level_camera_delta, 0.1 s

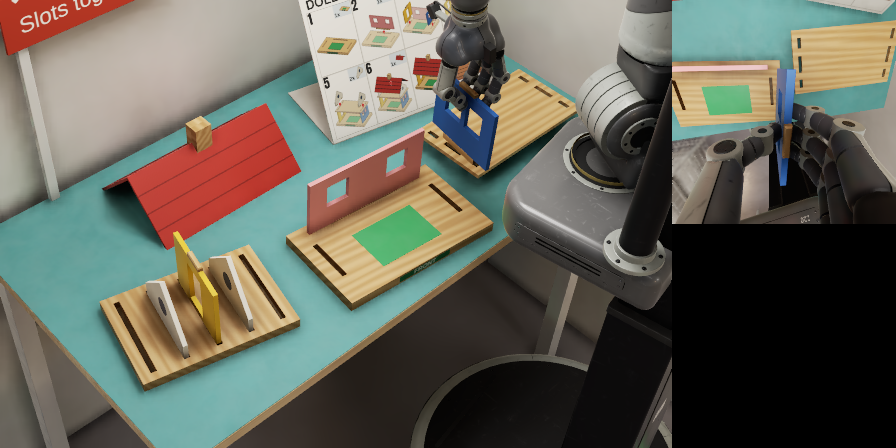R 268 1172 1458, 11 99 6, 83 -12 54, 3, tips 0 -13 175, 30 13 178, 0 13 178, -30 13 178. Camera 1443, 2 72 70, 100 -3 0

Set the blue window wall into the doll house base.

R499538503501495499497t500525486i500487495m500487495r500487495
